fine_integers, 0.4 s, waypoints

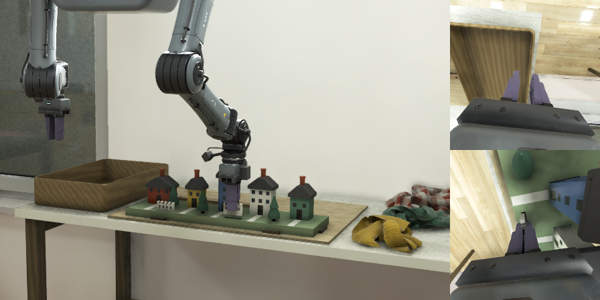R 200 -246 68, 0 0 -100, 100 -1 0, 7. L 302 418 210, 0 0 -100, 12 99 0, 25. Base. Camera -1636 -990 517, 91 38 -15, 39 -92 1
19971,-24553,6759,22291,22131,-69,708,30176,41820,21008,-1910,-31350,54,2510,0,0,0

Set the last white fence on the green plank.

19959,-24636,6301,21728,21576,292,0,30175,41821,21010,-1909,-31351,54,2510,8,-1,0
